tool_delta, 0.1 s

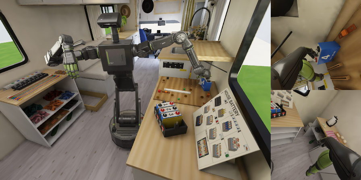R -417 343 753, -1 100 0, 33 0 -94, 96, tips 15 -12 123, 21 106 124, 4 106 125, -13 107 122, -28 104 102. L 592 591 1021, 6 68 73, -100 -1 9, 68, tips 15 -5 124, 23 -88 125, 6 -88 125, -10 -40 66, -22 -39 59. Base. Camera 726, -4 56 83, 100 7 0

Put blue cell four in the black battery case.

R500500500500500500500t500500500 L492457507501500500499t500500500i500500500m500500500r500500500l500500500 B500500500
